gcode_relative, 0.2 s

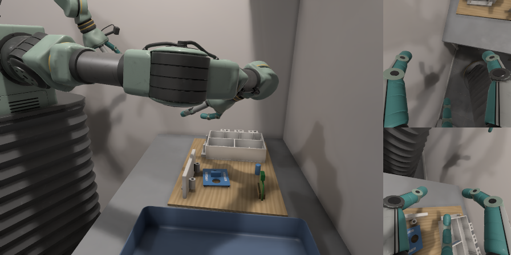R 386 -412 235, 13 89 -44, 99 -7 15, 75, tips 0 -52 147, 36 21 147, -36 21 147. L 402 -2 339, 42 -12 -90, -36 -93 -5, 142, tips 0 82 147, 71 -41 147, -71 -41 147. Base. Camera -253 -833 433, 78 53 -33, 56 -83 -1

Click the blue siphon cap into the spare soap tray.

T1 G91 G1 X10.4 Y-18.1 Z-13.4 A-6.1 B-1.6 C4.4 S54.1
T1 M100 (thumb) 0.0 6.6 0.0
T1 M100 (index) -6.5 -3.5 0.1
T1 M100 (middle) 6.5 -3.5 0.1
